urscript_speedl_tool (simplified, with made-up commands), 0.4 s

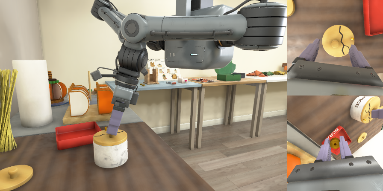R -110 166 766, -23 86 -45, 6 -45 -89, 27. L -91 201 526, -30 95 -3, -9 0 100, 83. Base. Camera 324, 0 21 98, 100 0 0

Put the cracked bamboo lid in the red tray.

right: speedl(in_tool([0.000, 0.000, 0.000, 0.00, 0.00, 0.00]), a=5)
right: rq_move(254)
left: speedl(in_tool([0.000, -0.001, 0.043, 0.00, 0.02, -0.01]), a=5)
left: rq_move(197)
set_base([0.000, 0.000, 0.000])
